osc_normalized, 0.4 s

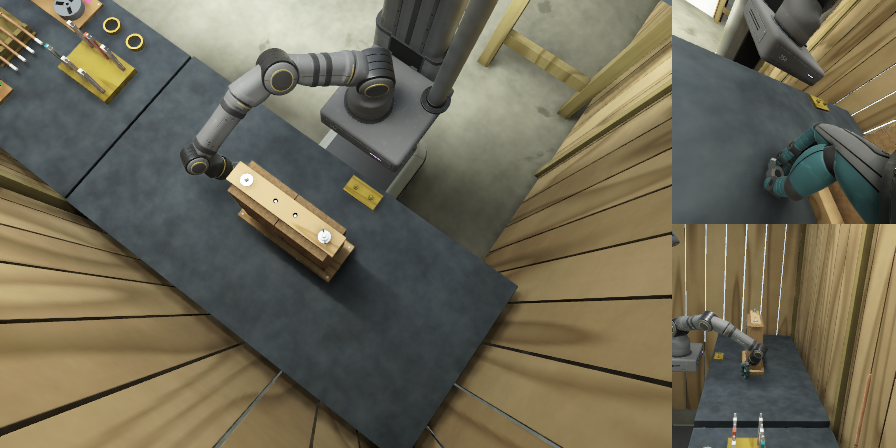R 448 -160 14, 0 0 -100, -59 81 0, 13, tips 13 22 105, 18 47 107, 3 48 106. Base. Camera 613 281 1296, -16 -11 -98, -60 80 0

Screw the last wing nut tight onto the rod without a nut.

[-0.014, -0.003, 0.192, 0.005, 0.004, -0.069, 0.99, 0.003, 0.059, -0.023, -0.005, -0.028, -0.010, 0.005, -0.019, -0.016, 0.000, 0.000, 0.000]
